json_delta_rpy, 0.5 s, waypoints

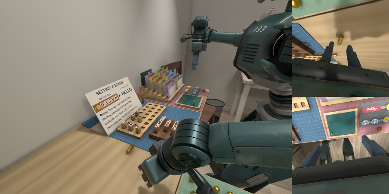R 331 -118 231, 0 0 -100, 0 -100 0, 110. L 369 464 44, 42 -27 -86, 53 85 0, 35. Base. Camera 281 717 387, 35 -84 -40, -92 -38 -1

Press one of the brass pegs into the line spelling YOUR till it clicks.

{"right": {"position": {"x": 0.0, "y": 0.1, "z": 0.1}}, "left": {"position": {"x": 1.9, "y": -2.6, "z": -29.2}, "rotation": {"roll": 0.0, "pitch": 0.0, "yaw": -0.4}, "grip": 0.22}, "base": {"forward": -0.1, "left": 0.0, "turn_left": 0.0}}
